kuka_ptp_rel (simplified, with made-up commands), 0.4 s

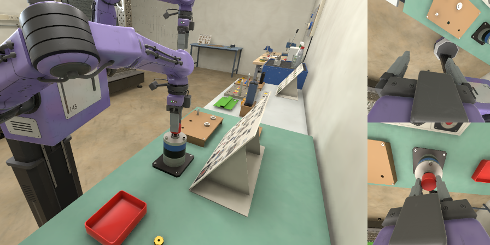R joints 122 11 67 93 95 89 -135, 452 28 165, 0 0 -100, 0 -100 0, 38. L joints 170 -11 -44 94 48 -104 -11, 392 437 385, 0 0 -100, 0 -100 0, 94. Torso joints 741. Base. Camera 562 -557 488, -12 88 -46, 98 17 7

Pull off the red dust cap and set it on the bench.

R: PTP_REL {A1 0.86, A2 1.74, A3 0.39, A4 3.59, A5 -0.13, A6 -0.50, A7 0.98}
R: GRIP(27.8)
L: PTP_REL {A1 0.12, A2 -0.08, A3 -0.01, A4 0.12, A5 -0.01, A6 0.01, A7 -0.03}
